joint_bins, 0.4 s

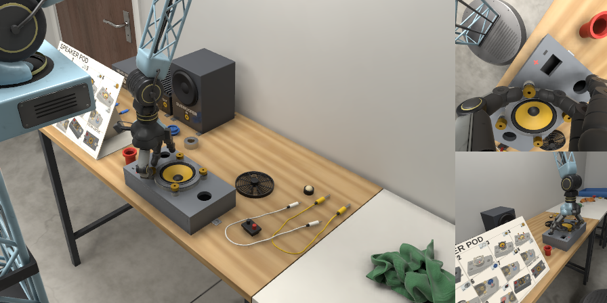R joints -4 67 8 135 16 -23 -47, 395 88 100, -1 2 -100, 77 64 1, 26, tips 0 -27 158, 30 109 168, 0 22 161, -30 109 168. Torso joints 883. Base. Camera -168 -977 996, 51 64 -58, 78 -62 0

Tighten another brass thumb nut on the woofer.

114 119 116 133 102 133 100 40 128 128 128 128 134 123 128 128 128 128 133 124 128 128 128 128
